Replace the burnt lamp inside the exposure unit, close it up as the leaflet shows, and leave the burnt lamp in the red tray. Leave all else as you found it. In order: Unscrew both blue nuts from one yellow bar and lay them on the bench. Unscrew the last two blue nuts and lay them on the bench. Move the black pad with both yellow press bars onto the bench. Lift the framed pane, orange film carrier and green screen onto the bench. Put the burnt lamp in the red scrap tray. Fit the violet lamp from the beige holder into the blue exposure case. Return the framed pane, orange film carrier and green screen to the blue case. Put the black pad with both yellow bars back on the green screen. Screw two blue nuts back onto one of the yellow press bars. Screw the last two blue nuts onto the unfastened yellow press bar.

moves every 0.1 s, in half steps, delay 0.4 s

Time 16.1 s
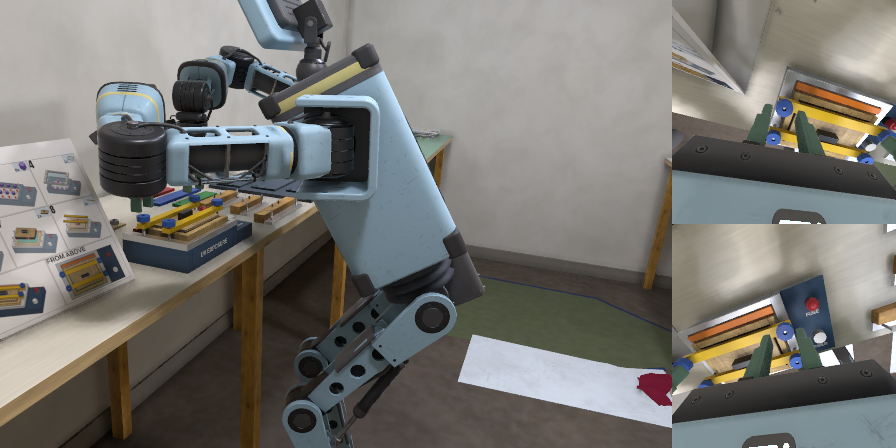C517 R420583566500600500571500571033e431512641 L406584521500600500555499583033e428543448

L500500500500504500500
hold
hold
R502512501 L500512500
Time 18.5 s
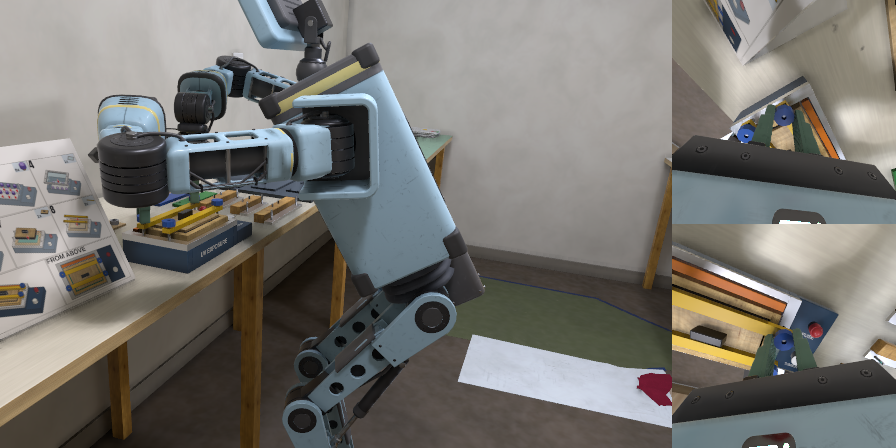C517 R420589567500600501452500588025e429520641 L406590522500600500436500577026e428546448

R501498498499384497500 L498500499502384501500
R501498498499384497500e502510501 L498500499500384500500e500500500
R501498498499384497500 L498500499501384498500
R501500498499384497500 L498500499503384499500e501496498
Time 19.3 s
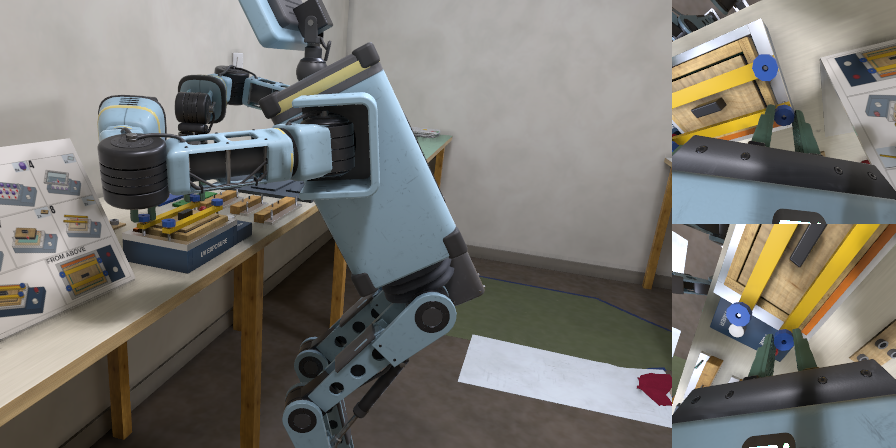C517 R420589567499600500424499435025e428527643 L406590521500600500438500421026e428546448

R501498498501384498500 L500500500503384499500e502498496
R501498498501384498500 L500500500502384501500
R501498498501384498500e498504495 L500500500502384501500
R501498498501384498500 L500500500502384501500
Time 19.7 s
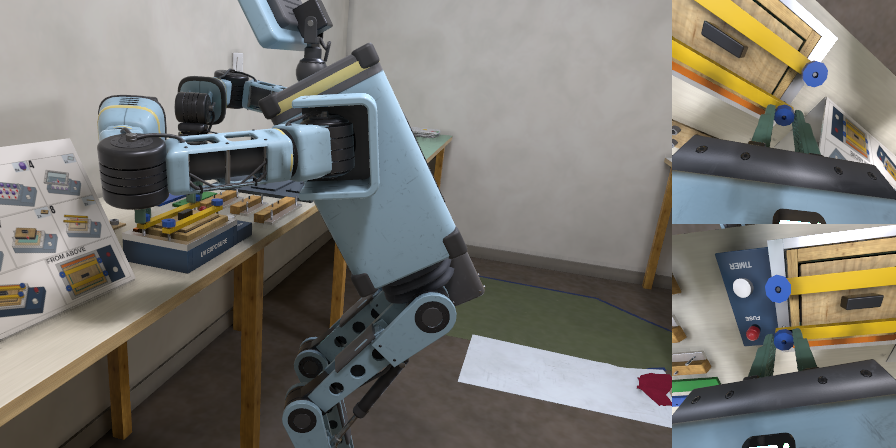C517 R420589567500600500513500401025e428529643 L406590521500600499533499406026e428547449

R501498498498392499500 L500500500502392501500
R501498498498432499500 L500500500502434501500
L500500500502478501500
hold
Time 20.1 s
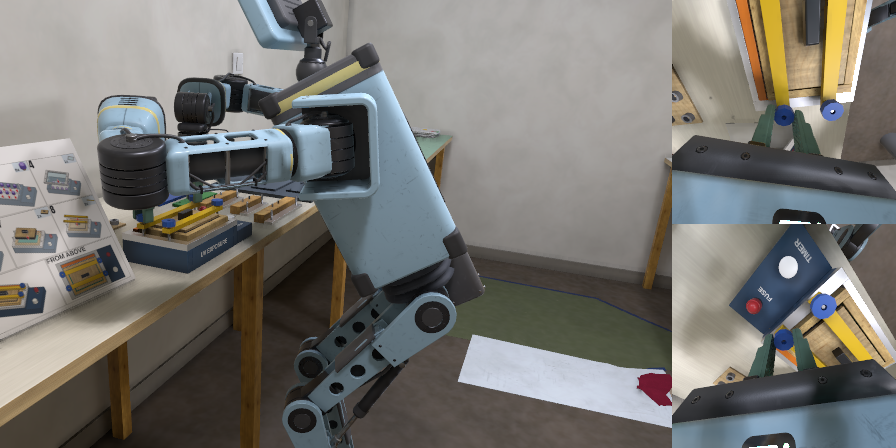C517 R420589567500600500579500439025e427531643 L406590521500600499590499456026e428547449

hold
R501498498500548500514e500490496 L500500500500546500514
R501500498500594500508 L500500500499594502508
R500500500500610500500 L500500500499610502500e500496500
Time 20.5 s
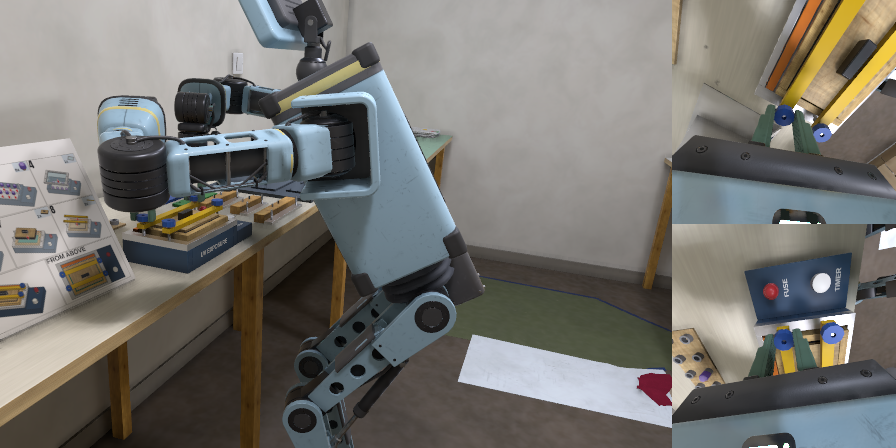C517 R420589567500600500597500475025e427532643 L406590521500600500600500495026e428548449

R500500500500612500500 L500500500500612500500
R500500500500612500500e501488498 L498500499500612500500
R500500500500612500500 L498500499500612500500e500496500
R500500500500612500500 L500498500500612500500
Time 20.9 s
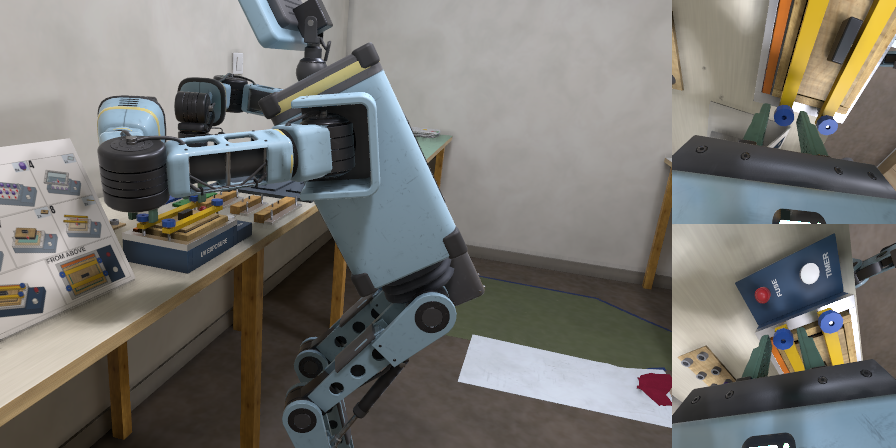C517 R420589566500600500569500427033e427531643 L406590521500600500582500443040e428547449

R500500500500612500500 L500498500499610502500
R500502500500612500500 L500502500499610502500e499498502
R500498500501610503500 L500500500500612500500
R500500500502610501500e502486501 L500500500500612500500
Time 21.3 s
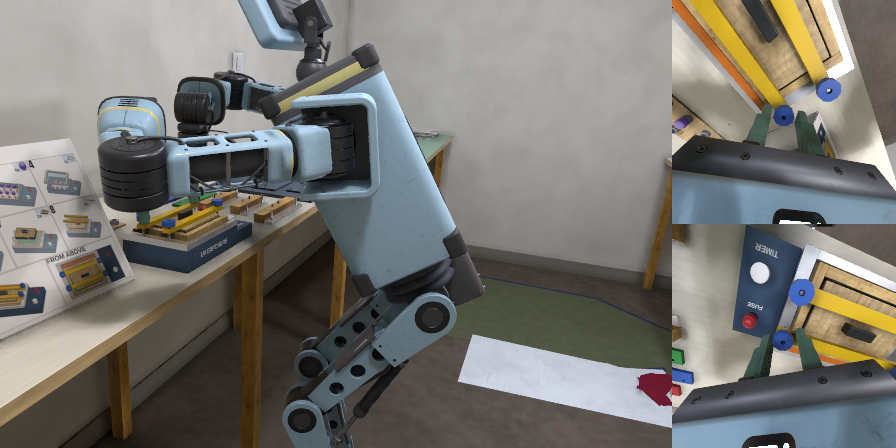C517 R420589566500600500500500400033e428528643 L405590521500600500520500402034e428547448

R499500502500612500500 L500500500499612502500
R499500502499612502500 L500500500499612502500e499494502
R500500500499612502500 L502500501498610499500
R500500500500612500500e503482495 L500500500498610499500
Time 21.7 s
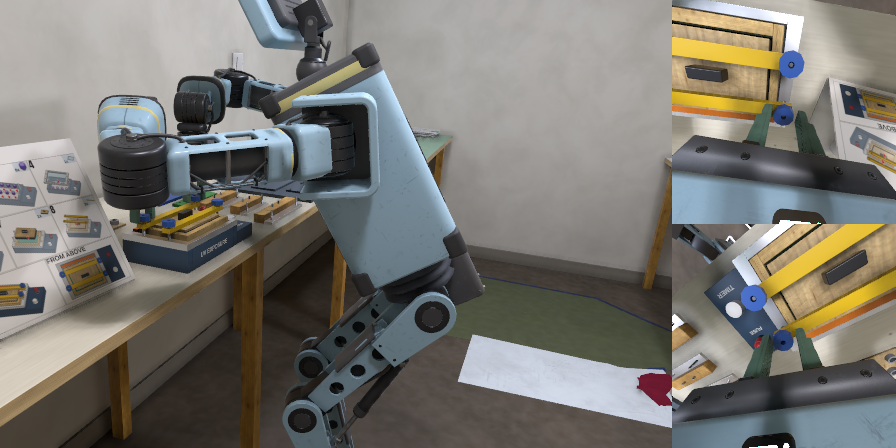C517 R420589566500600500425500434033e428526642 L405590521500600500440500420034e428547448

R500500500500610500500 L500500500499612502500
R500500500502610501500 L500500500499612502500e501496498
R500500500502612501500 L500500500500612500500
R500498500499612502500 L500500500500612500500
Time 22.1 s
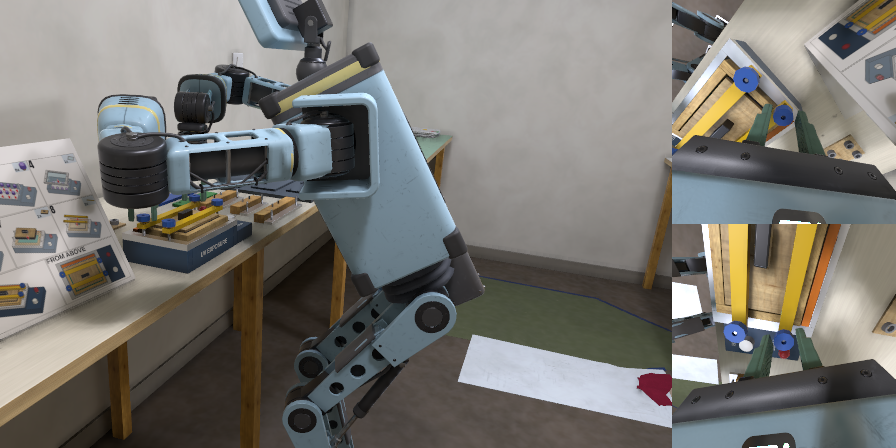C517 R420589567500600500403500524033e428523642 L406590521501600500400501503034e428546448

R502500501500612500500 L500502500500610500500e500498500
R499500502500612500500 L500500500499610502500
R498500499502610501500e505478496 L500500500499612502500
R500500500502610501500 L500500500500612500500
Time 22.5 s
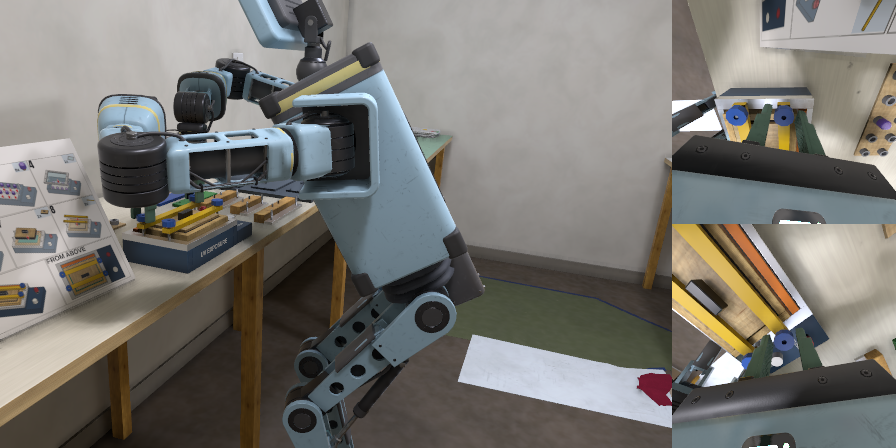C517 R420589566500600500445500584033e429520642 L406590521500600500429500571034e428546448

R500500500501612503500 L500500500500610500500e500496500
R500500500499606502487 L500500500499604502487
R500500500500534500500 L500498500500536500500
R502500501501444498500 L500500500500446500500
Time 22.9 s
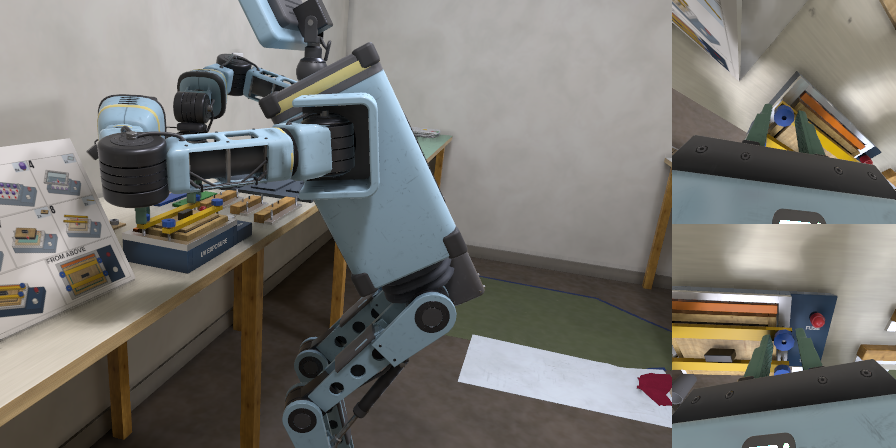C517 R420589567500600500527500596033e430516641 L406590521500600500507500600034e428546448

R500500500501400498500e497512505 L500500500500398500500
R500500500501390498500 L500500500501388498493e500496500
R500500500501388498492 L500500500501388498500
R500500500499388497500 L500500500502390501504
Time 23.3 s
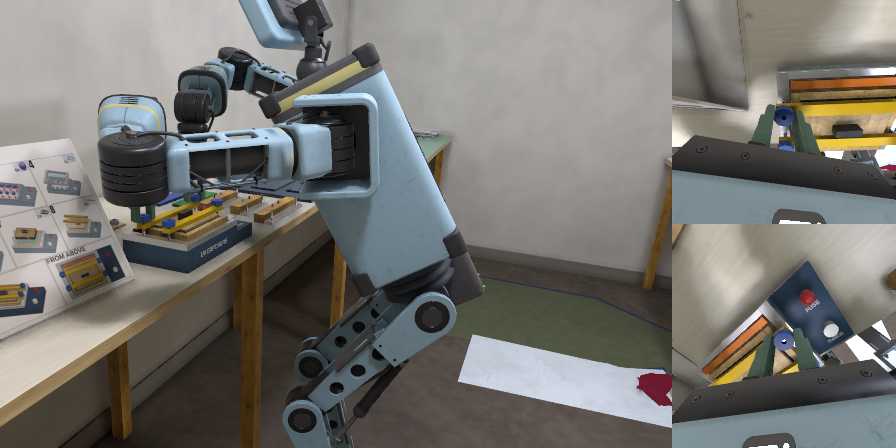C517 R420589567500600500565500576026e430515640 L406590521500600500548500588026e428546448

R500500500499388497500 L500500500502390501500
R500500500498388499500e498514504 L500500500501388498500e500498500
R500500500498388499500 L500500500501388498500
R500500500498388499500 L500500500500388500500
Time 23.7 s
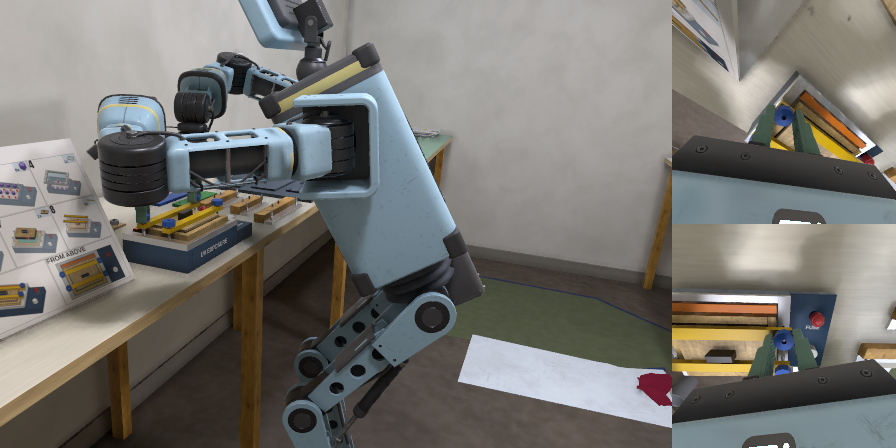C517 R420589567500600500476500597026e429519641 L406590521500600500457500590025e428546448

R500500500499390497500 L500500500500388500500
R500500500499390497500e501512503 L500500500500388500500e500496500
R500500500499388497500 L500500500502388501500
R500500500499388497500 L500500500502388501500
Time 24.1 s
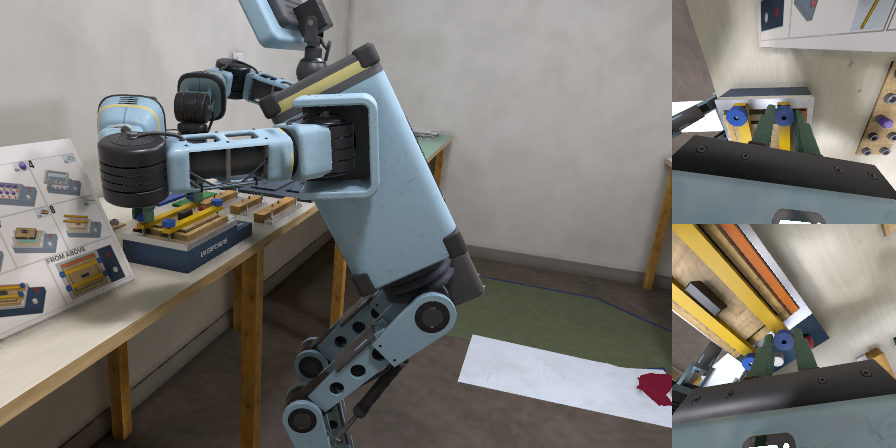C517 R420589567500600500416500554026e428523642 L406590521500600500407500537025e428546448

R500500500499388497500 L500500500501390498500
R500500500499388497500e499508502 L500500500501390498500e500498500
R500500500501388498500 L498500499500388500500
R500500500501390498500 L498500499500388500500
